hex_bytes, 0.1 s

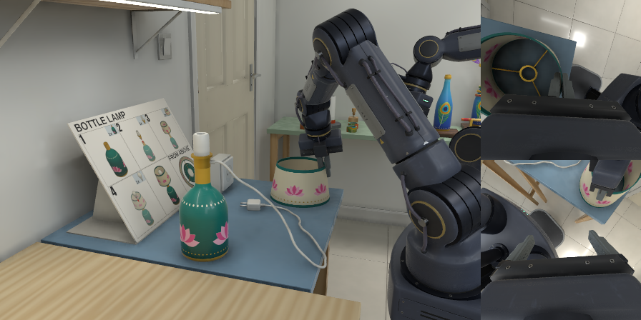R 383 245 1040, -34 93 -12, -31 1 95, 110. L 236 363 1128, 23 94 24, 96 -18 -23, 4. Camera 440, 0 28 96, 100 1 0

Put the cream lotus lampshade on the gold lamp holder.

80080080080080080000081380C7B5800800800FF3
